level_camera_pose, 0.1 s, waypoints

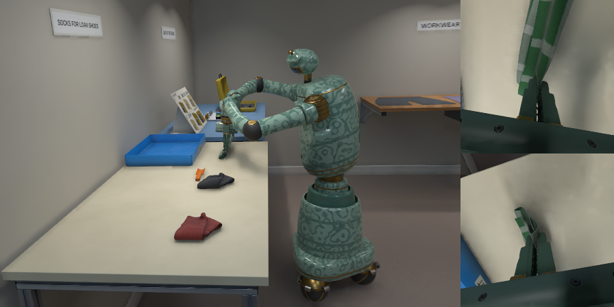R -9 496 2152, -9 100 1, 99 9 -12, 4. L -40 501 1927, -9 100 0, 99 9 -12, 4. Base. Camera 566, -1 27 96, 100 4 0
R498624788491600501599509488004 L490625732491600500599509488004 B500500500

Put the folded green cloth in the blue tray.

R494618788496600500599504488000 L486619732495600499599505488005
